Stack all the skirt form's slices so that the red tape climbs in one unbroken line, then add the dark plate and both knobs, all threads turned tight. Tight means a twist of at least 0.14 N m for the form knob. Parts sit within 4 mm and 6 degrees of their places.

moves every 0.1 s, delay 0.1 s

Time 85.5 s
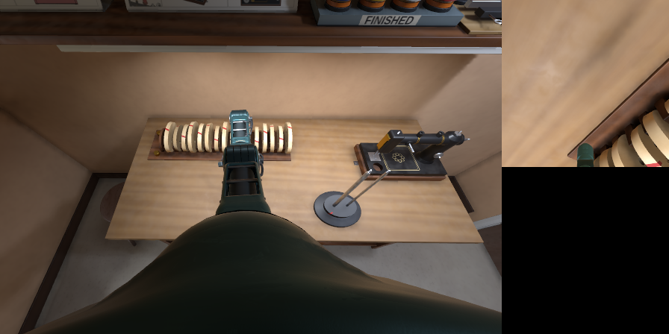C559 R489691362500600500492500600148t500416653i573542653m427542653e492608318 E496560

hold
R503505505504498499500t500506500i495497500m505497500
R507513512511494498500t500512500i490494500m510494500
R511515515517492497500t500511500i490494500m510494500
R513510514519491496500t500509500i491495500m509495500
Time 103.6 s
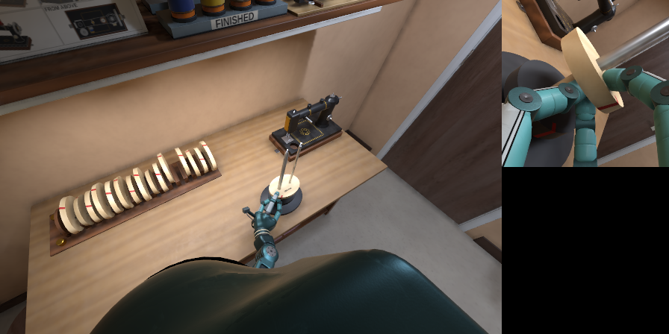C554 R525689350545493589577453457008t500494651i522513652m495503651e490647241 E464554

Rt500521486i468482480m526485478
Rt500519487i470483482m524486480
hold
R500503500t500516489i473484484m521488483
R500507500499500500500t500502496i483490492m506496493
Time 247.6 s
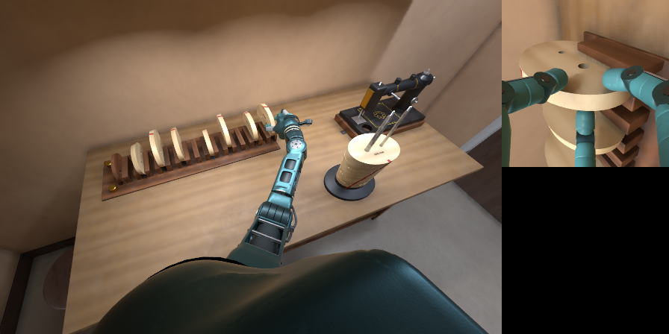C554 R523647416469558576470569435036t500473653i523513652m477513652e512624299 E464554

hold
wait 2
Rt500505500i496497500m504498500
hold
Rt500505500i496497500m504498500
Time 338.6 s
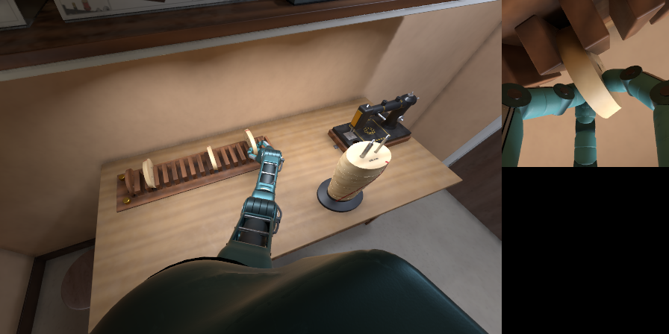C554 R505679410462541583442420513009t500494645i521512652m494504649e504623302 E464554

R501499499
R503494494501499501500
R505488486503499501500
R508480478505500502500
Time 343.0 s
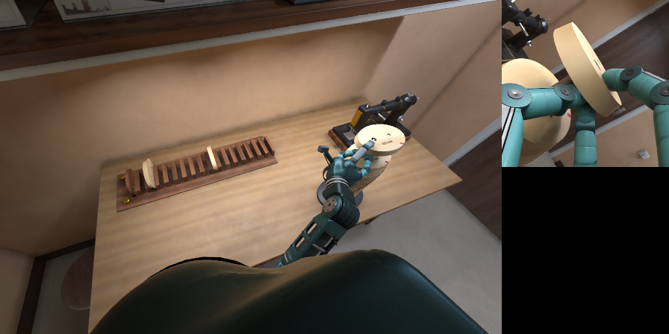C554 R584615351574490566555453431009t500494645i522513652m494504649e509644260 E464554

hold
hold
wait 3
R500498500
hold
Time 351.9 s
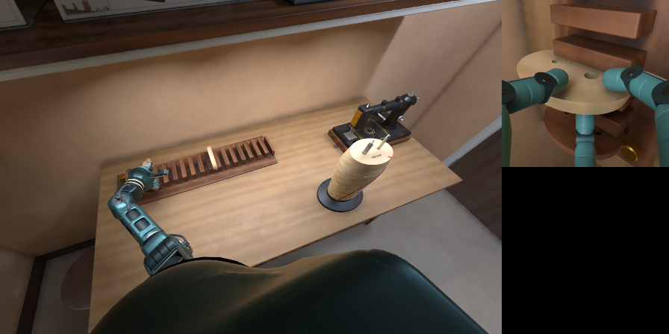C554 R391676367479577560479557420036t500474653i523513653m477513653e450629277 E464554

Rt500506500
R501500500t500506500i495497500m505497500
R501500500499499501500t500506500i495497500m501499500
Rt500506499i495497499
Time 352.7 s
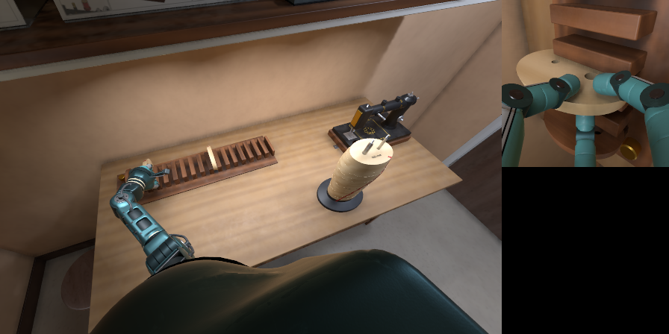C554 R391676367477577559480556419020t500486653i515508652m479512654e451629277 E464554

R502501501500497501500t500507499
R502500501499497502500t500507499
R502500501499497502500t500504498m504497498
R502501501499497501500t500513492i486492492m520489490
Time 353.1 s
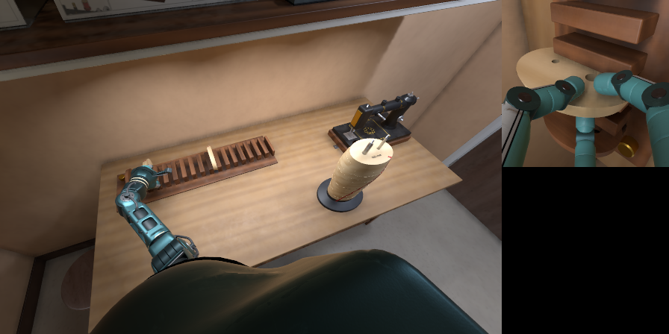C554 R392676367472577557482554418019t500490654i515509652m477513654e453631276 E464554

Rt500523484i473484481m533481479
R501500501500499501500t500530478i467481472m541476468
Rt500527480i475485478
R501498499500499500500
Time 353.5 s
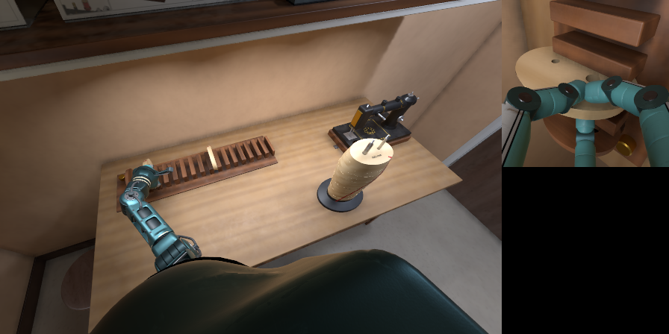C554 R393676368470577556483554417008t500495650i506503647m478513653e455632276 E464554

R503493493501499500500
R505486486503500501500
R508478478505500502500
R510472472507500503500
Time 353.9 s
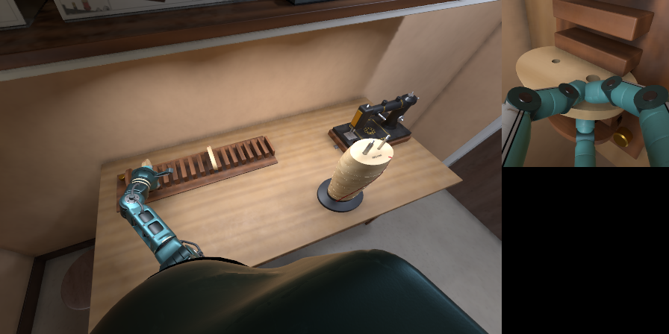C554 R394672364469575558483556419008t500495650i506503647m478513653e458635273 E464554

R513466465508500503500
R519462463509501504500
R536466475508505508500
R554473490506509512500
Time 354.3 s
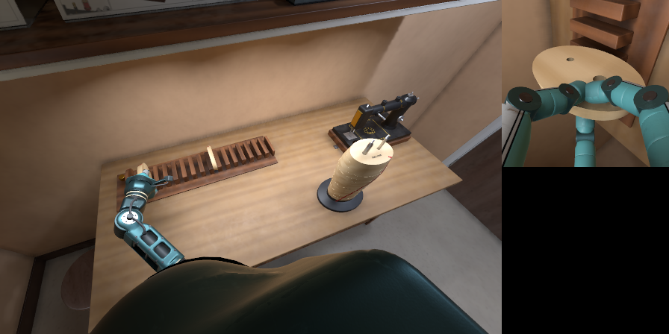C554 R401658350465566567479564426008t500495650i506503647m478513653e468642261 E464554

R565478501504511514500
R567479505503512514500
R566478507503512514500
R565477507504512514500
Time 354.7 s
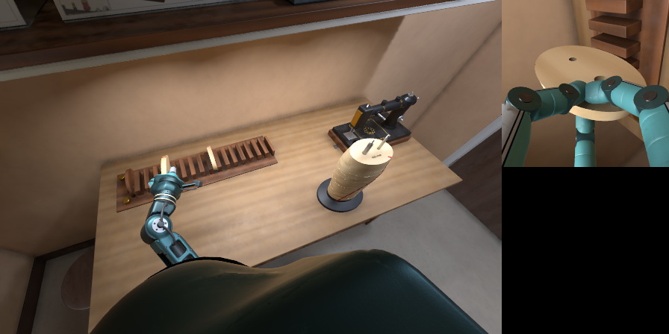C554 R428648350465555575455561434008t500495650i506503647m478513653e483647251 E464554

R565476507504512515500
R565476507505512515500
R566477507505513515500
R565477505505513515500
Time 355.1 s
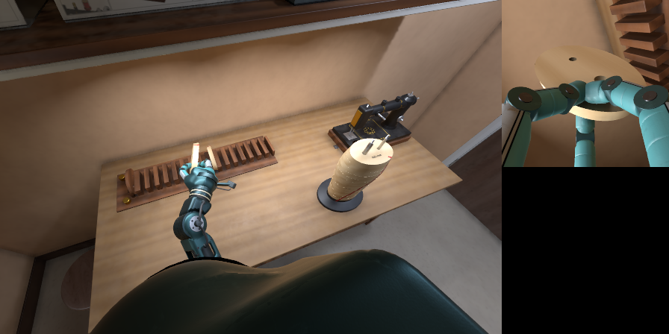C554 R456637353467543584433552447008t500495650i506503647m478513653e491647243 E464554

R565477503506514515500
R565478500506514515500
R565479498506515515500
R566479497506516515500
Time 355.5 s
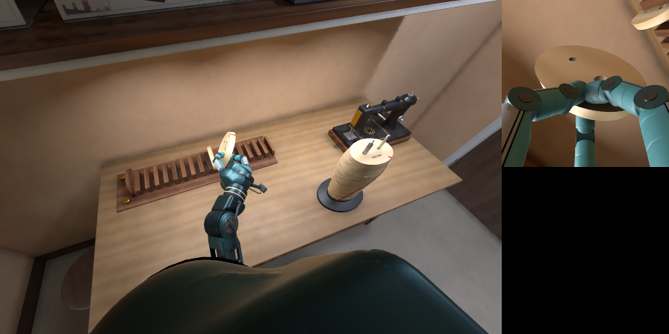C554 R484628355476530592414538466008t500495650i506503647m478513653e492647238 E464554

R566480496507516516500
R566480495508516516500
R566478495508516515500
R565478495509515514500
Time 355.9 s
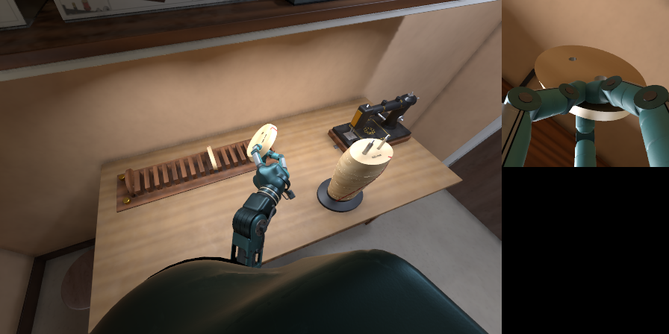C554 R513618353492516598402518489008t500495650i506503647m478513653e491647238 E464554

R565478494509514512500
R565478493510513512500
R566479491510512512500
R566480490511511511500
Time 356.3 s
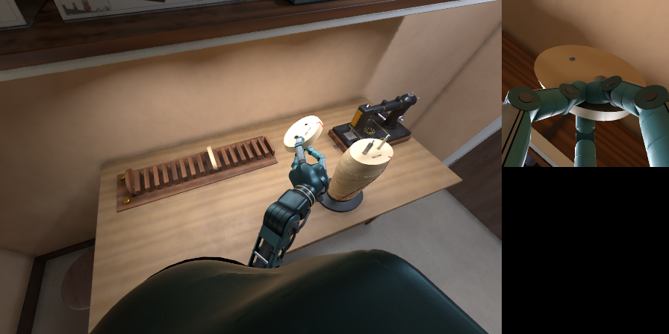C554 R541609350509502600400499509008t500495650i506503647m478513653e493647247 E464554

R566483491511510512500
R567488493510509514500
R566496497509509517500
R563503501508508519500
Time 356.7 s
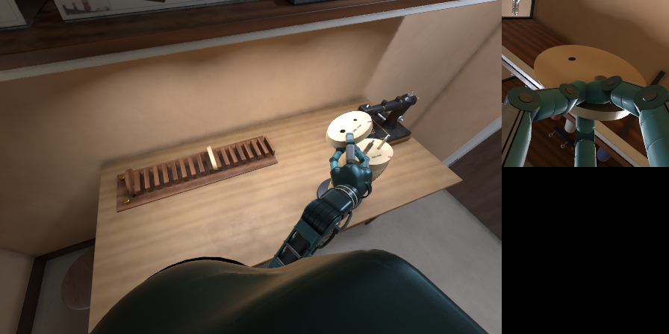C554 R570602347523491597405478521008t500495650i506503647m478513653e503646256 E464554

R551509505506506518500
R536510506504504515500
R518507504502503508500
hold
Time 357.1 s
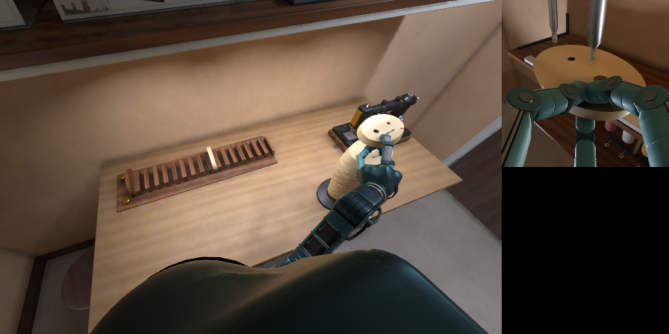C554 R590605348533490594415454525008t500495650i506503647m478513653e514642263 E464554

hold
R498499500500500500500
R499499500
R500495500e500495500
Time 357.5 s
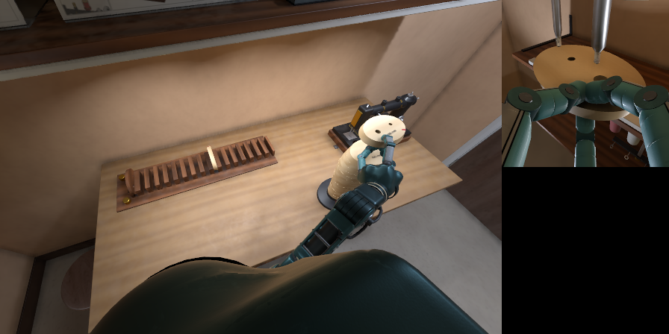C554 R590606348534490594415454526008t500495650i506503647m478513653e515642264 E464554

R500488500e500488500
R500480500e500481500
R500475499e501478501
R500473499e502477501
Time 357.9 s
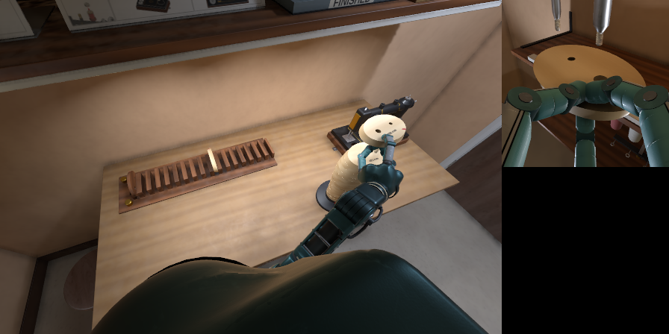C554 R590605349534490594415454526008t500495650i506503647m478513653e515643264 E464554

R500476500e501478501
R500478500e500479500
R499480500e500479500
R499480500e499479500
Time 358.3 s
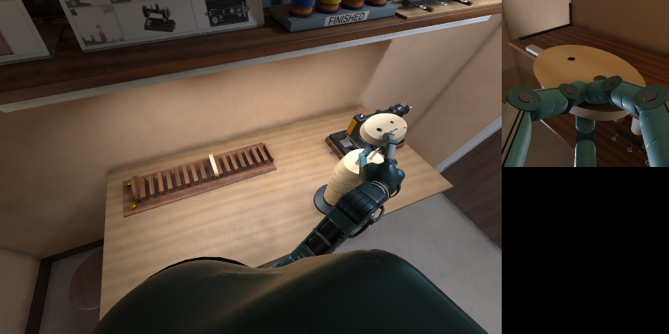C554 R590604348534490594415454526008t500495650i506503647m478513653e516642264 E464554

R499480500e499479499
R500484500e498480498
R500491500e498487498
hold
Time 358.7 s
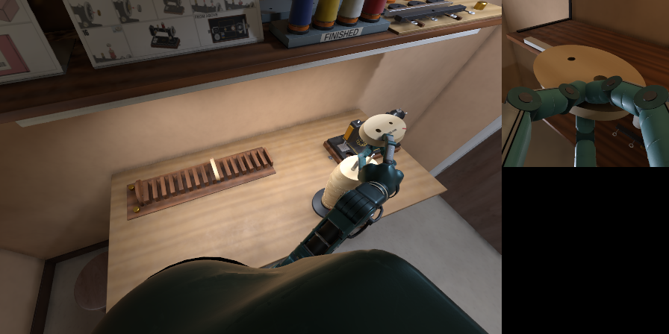C554 R590605349534490594415454526008t500495650i506503647m478513653e515642264 E464554

hold
R500499500
hold
hold
R498509501500503501500
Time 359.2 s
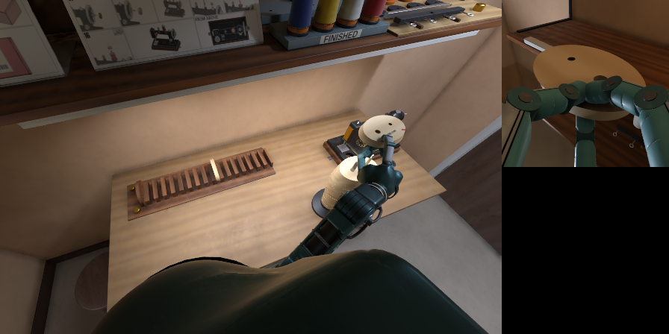C554 R590606348534490594415454526008t500495650i506503647m478513653e515642264 E464554

R496523504501507502500
R494538504501511502500
R492546501502514501500
R495543499501512500500
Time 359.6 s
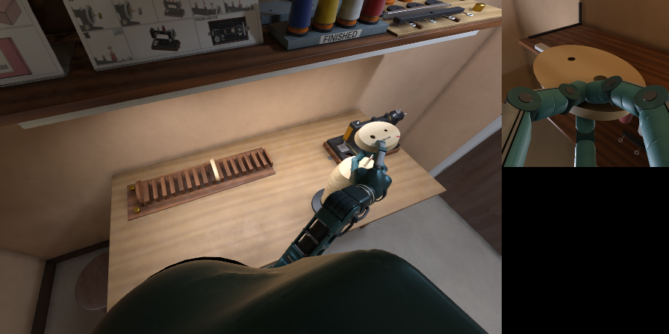C554 R589615350543490590419452533008t500495650i506503647m478513653e510643262 E464554

R501533498499508500500
R504519498498505500500
hold
R501501500
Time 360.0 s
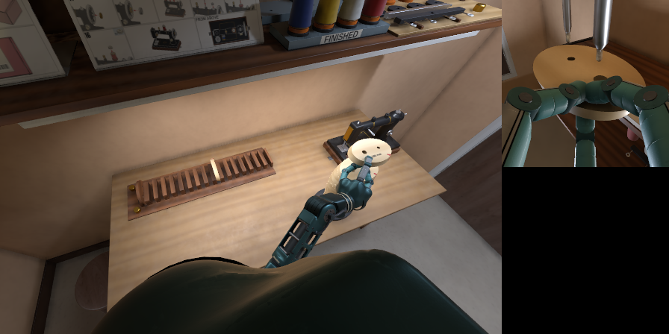C554 R589629349554491584424452544008t500495650i506503647m478513653e505645259 E464554

hold
hold
R501501500500499500500
R503503501
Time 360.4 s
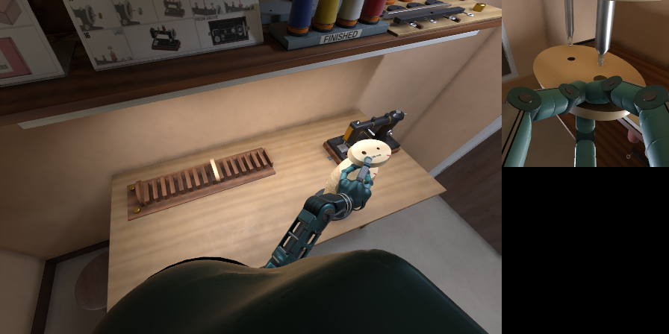C554 R589630349554491583424452544008t500495650i506503647m478513653e504645259 E464554

R503506501500499500500
R501507500
R500508500
R499508500
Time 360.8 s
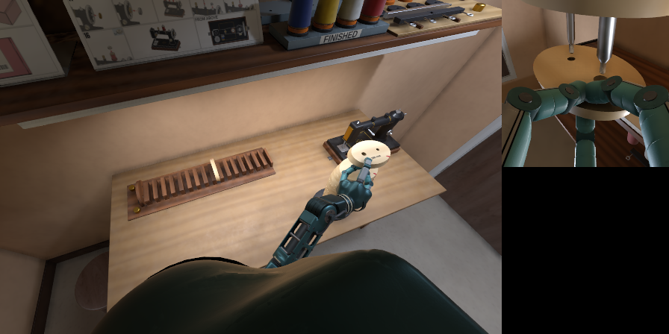C554 R590632349553491584424452543008t500495650i506503647m478513653e505645259 E464554

R499509500
R500510499
R500512500
R500513500
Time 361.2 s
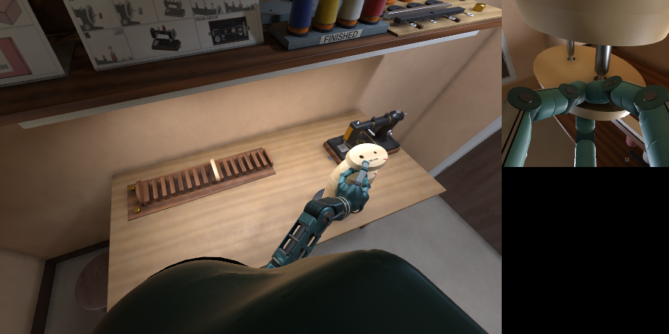C554 R590636349553491584424452543008t500495650i506503647m478513653e504645259 E464554

R499510500
hold
hold
hold
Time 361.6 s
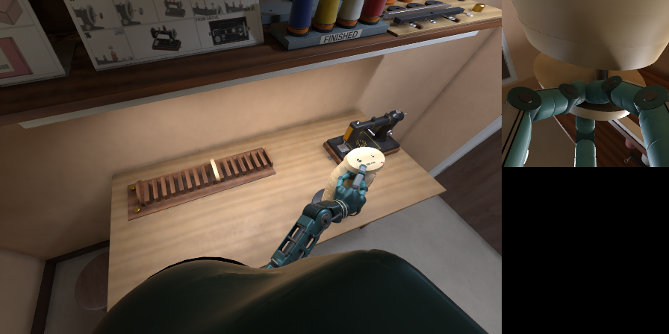C554 R590640349553491584424452543008t500495650i506503647m478513653e504645258 E464554

R500501500498500502500
R500503500496500503500t500519486i480489484m536479475
R500504499494500504500t500501496i496498497m521488489
R500503499492500505500t500483502i513507505m504498498
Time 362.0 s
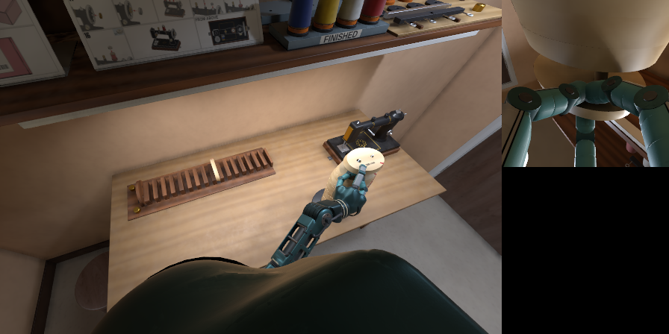C554 R590641349553495584425451545008t500495650i506503647m478513653e504645258 E464554

R500502500489500507500t500479503i517510506m499500499
R500502500487500509500t500480503i518511506
R500501500486500510500t500486502i514508504
R500501499485500510500t500497500i511506502
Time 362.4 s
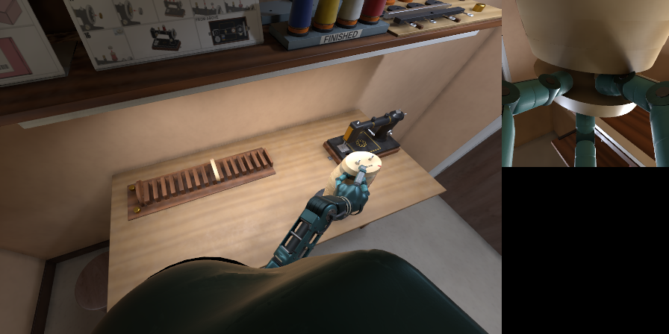C554 R590642349553512584430452552031t500475652i518511651m478513652e506644261 E464554

R499501499483500511500t500502500i509505502
R499500500482500512500
R500499501481500513500
R500498500481500513500t500503499i497498499m504498499
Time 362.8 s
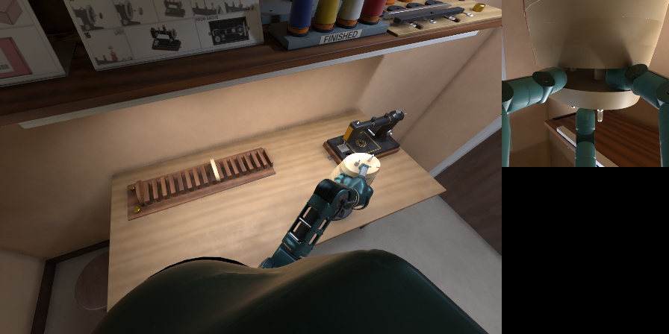C554 R590643348549540578437454563039t500473653i526515653m477513652e512641269 E464554

R497498496484500511500t500506498i490494497m509495497
R495499493488500508500t500508497i487493495m510494496
R495498492490500506500t500498501i499499500m498501501
R495499491491500505500m498501500
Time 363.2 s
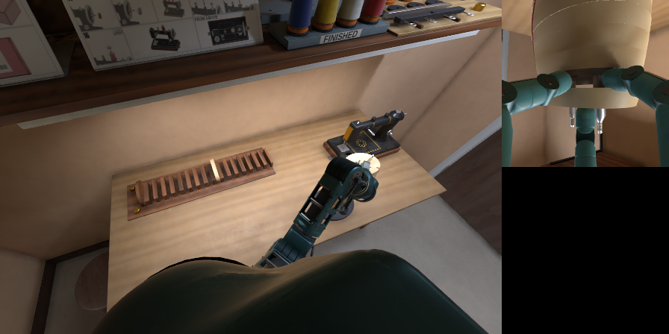C554 R588643346541563566444461573031t500478651i522513652m479512652e519635278 E464554

R496503493495500503500m499501500
R499507497
R502508501
R503506503m501500500
